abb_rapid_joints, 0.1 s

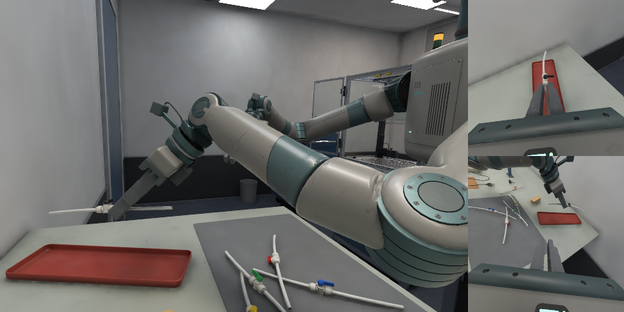R joints 59 35 -55 109 -105 59 -17, 651 -7 186, 30 74 -61, 95 -27 14, 8. L joints 54 33 -45 92 -151 77 42, 831 279 121, 71 4 -71, 6 -100 0, 13. Torso joints 708. Base. Camera 559 736 308, 11 -98 -15, -99 -11 3
T_ROB_R: MoveAbsJ [59.4,35.0,-55.2,108.9,-104.8,59.4,-16.5], vmax, fine, tool0;
T_ROB_R: g_MoveTo 8.3;
T_ROB_L: MoveAbsJ [53.8,33.3,-44.7,91.9,-151.3,77.1,41.6], vmax, fine, tool0;
T_ROB_L: g_MoveTo 12.5;
Set_torso [708.3];
Set_base [0.0,0.0,0.0];

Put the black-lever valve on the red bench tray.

T_ROB_R: MoveAbsJ [59.7,35.1,-55.4,109.0,-104.6,60.1,-16.4], vmax, fine, tool0;
T_ROB_R: g_MoveTo 9.1;
T_ROB_L: MoveAbsJ [53.8,33.3,-44.7,90.6,-152.0,76.2,41.7], vmax, fine, tool0;
T_ROB_L: g_MoveTo 0.0;
